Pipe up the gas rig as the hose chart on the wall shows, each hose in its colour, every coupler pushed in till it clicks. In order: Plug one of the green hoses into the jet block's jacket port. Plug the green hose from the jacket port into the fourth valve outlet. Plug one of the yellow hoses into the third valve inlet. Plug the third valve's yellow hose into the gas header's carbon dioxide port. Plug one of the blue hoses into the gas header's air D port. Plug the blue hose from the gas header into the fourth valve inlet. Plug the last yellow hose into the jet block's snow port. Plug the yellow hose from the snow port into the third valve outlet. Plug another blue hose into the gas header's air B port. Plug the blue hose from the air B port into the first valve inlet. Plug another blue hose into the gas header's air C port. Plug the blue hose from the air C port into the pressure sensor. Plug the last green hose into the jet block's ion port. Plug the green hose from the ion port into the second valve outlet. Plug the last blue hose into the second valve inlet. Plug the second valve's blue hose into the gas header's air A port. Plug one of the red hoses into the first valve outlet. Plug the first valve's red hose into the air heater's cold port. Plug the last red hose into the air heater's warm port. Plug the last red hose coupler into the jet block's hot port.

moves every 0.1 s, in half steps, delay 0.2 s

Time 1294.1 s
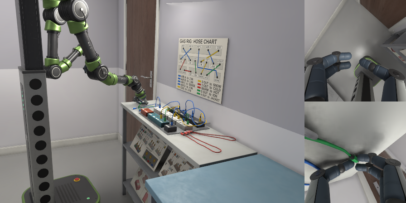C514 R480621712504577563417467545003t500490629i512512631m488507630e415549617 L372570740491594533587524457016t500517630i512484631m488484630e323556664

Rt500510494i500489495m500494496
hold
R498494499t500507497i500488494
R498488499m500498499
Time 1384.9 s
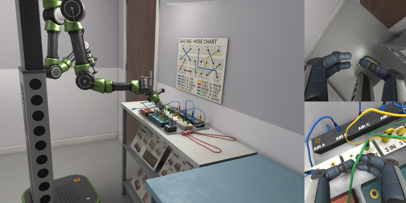C514 R522608627564576511509507401000t500492630i512508631m488508631e404557587 L372570740491594533587524457016t500517630i512484631m488484630e323556664

Rt500503498i500498499m500497499
Rm500497499
Ri500498499m500498499
hold
Rt500501500
Ri500499500
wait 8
R496484495501498498500
R493466492
R489446486501496494500
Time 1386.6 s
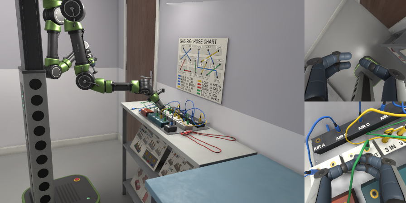C514 R522608627564576511509507401000t500495629i512505630m488505630e404557587 L372570740491594533587524457016t500517630i512484631m488484630e323556664

R485432481501494494500
R485424477502492492500t500502499i500498499
R486420475502492492500m500498499
R489420472502492492500
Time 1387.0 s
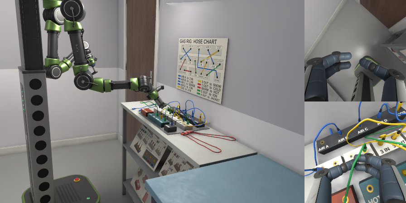C514 R520601625565575512511507401000t500495629i512505631m488505630e401557586 L372570740491594533587524457016t500517630i512484631m488484630e323556664

R493422470502492492500
R498424465502490492500
R499424462502490492500
R504424457502488492500
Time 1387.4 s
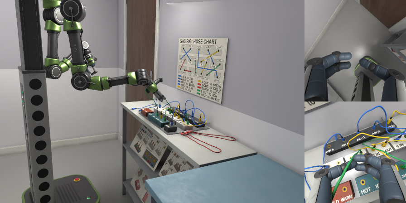C514 R519587621568571517517507402000t500496629i512505630m488505630e398557585 L372570740491594533587524457016t500517630i512484631m488484630e323556664

R505428451501488494500
R510436445501486494500
R515446436501484494500
R520460429502482496500
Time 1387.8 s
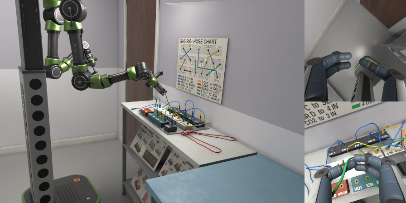C514 R520577615569569521523508403000t500495629i512505630m488505630e400557584 L372570740491594533587524457016t500517630i512484631m488484630e323556664

R525474425501480498500
R526492423501480498500
R527512424500480500500t500502499
R530528428499480502500
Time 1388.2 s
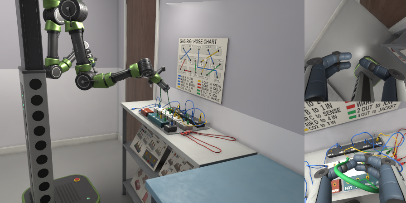C514 R523570604569567529532507406000t500495629i512505630m488505630e408556582 L372570740491594533587524457016t500517630i512484631m488484630e323556664

R531536430498482504500
R530544437498482504500
R527548442498484504500
R521544455498486504500
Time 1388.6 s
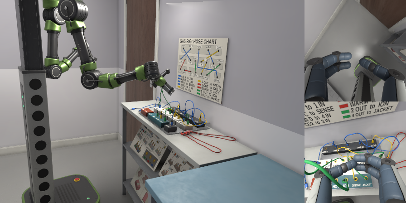C514 R528573592565567536543508410000t500496629i512505630m488505630e418554577 L372570740491594533587524457016t500517630i512484631m488484630e323556664

R515536465496490503500
R508522479
hold
hold
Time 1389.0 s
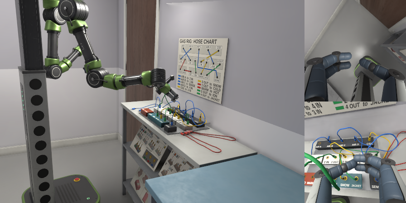C514 R532581584560569541551508414000t500496629i512505630m488505630e427550572 L372570739491594533587524457016t500517630i512484631m488484630e323556664

hold
hold
hold
hold
R496498500
